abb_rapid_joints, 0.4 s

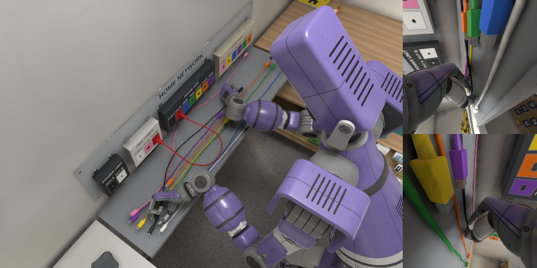R joints 48 15 -27 90 -41 -87 7, 551 -306 11, -8 -84 -54, 100 -10 1, 4, tips 15 34 123, 16 64 125, 6 44 70, -10 40 62. L joints 31 12 -14 107 -47 -83 -2, 473 344 10, -11 84 -53, -99 -13 0, 0, tips 15 -36 122, 16 -59 124, 6 -44 71, -10 -40 64. Torso joints 410. Base. Camera 100 543 1077, 35 -45 -82, -82 -58 -3
T_ROB_R: MoveAbsJ [48.2,15.0,-27.1,90.4,-40.8,-86.6,6.5], vmax, fine, tool0;
T_ROB_R: g_MoveTo 4.4;
T_ROB_R: Set_thumb [15.1,34.2,123.2];
T_ROB_R: Set_index [15.8,63.5,124.6];
T_ROB_R: Set_middle [6.3,43.6,70.0];
T_ROB_R: Set_ring [-10.0,40.3,61.7];
T_ROB_L: MoveAbsJ [31.5,12.4,-13.6,107.2,-47.3,-82.6,-2.3], vmax, fine, tool0;
T_ROB_L: g_MoveTo 0.2;
T_ROB_L: Set_thumb [15.4,-36.0,122.0];
T_ROB_L: Set_index [16.0,-58.7,123.7];
T_ROB_L: Set_middle [6.5,-43.7,71.5];
T_ROB_L: Set_ring [-9.9,-40.4,63.6];
Set_torso [409.7];
Set_base [0.0,0.0,0.0];

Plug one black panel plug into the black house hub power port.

T_ROB_R: MoveAbsJ [47.7,16.1,-26.3,90.8,-40.0,-85.8,6.4], vmax, fine, tool0;
T_ROB_R: g_MoveTo 5.8;
T_ROB_R: Set_thumb [15.1,32.1,123.2];
T_ROB_R: Set_index [16.1,62.3,124.3];
T_ROB_R: Set_middle [6.3,43.6,67.5];
T_ROB_R: Set_ring [-10.0,41.3,60.2];
T_ROB_L: MoveAbsJ [30.9,13.6,-12.2,107.4,-45.8,-81.5,-2.5], vmax, fine, tool0;
T_ROB_L: g_MoveTo 5.4;
T_ROB_L: Set_thumb [14.8,-31.8,123.6];
T_ROB_L: Set_index [15.4,-62.3,125.0];
T_ROB_L: Set_middle [6.5,-43.7,67.2];
T_ROB_L: Set_ring [-9.9,-40.9,59.3];
Set_base [0.1,0.0,0.0];
